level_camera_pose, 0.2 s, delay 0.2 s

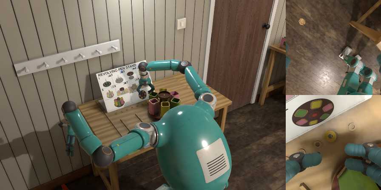R -13 1122 1725, 7 100 1, 99 -7 9, 30, tips 0 -24 129, 12 23 130, -12 23 131. L -381 989 1054, 0 100 0, 32 0 95, 126, tips 0 75 145, 12 -74 147, -12 -74 147. Base. Camera 1998, -2 55 84, 100 3 0
R497781681507600501599493509030t500500500i500500500m500500500 L405747514500600500532500595126t500500500i500500500m500500500 B500500500

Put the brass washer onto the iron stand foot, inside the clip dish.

R497793682506600501599494509030
